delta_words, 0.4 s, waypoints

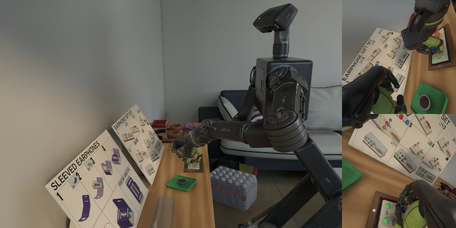R 76 546 1167, -7 100 3, -92 -8 38, 0, tips 18 35 106, 19 57 108, 7 44 69, -10 41 61, -21 40 55. L 25 458 1002, -33 94 5, 50 22 -84, 7, tips 18 -31 107, 18 -63 108, 6 -43 74, -10 -40 66, -21 -40 59. Base. Camera 567, -1 25 97, 100 3 0

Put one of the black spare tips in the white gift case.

R down 9 away 1 close 1t500502499i500498499m500500501r500500500l500500500 L up 1 away 1 tipaway 0 close 1t500500500i500500500m500500500r500500500l500500500 B500500500
